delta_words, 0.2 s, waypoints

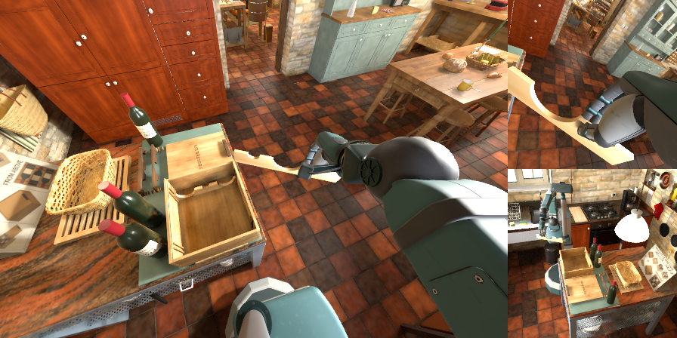R 138 337 246, -15 98 15, 20 -12 97, 3, tips 16 37 124, 21 55 125, 4 55 124. Base. Head 75 55. Camera 1642, 0 82 57, 100 0 0

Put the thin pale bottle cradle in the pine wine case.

R left 1 away 1 close 3t503517494i499489495m500496498 B498500532 E499500
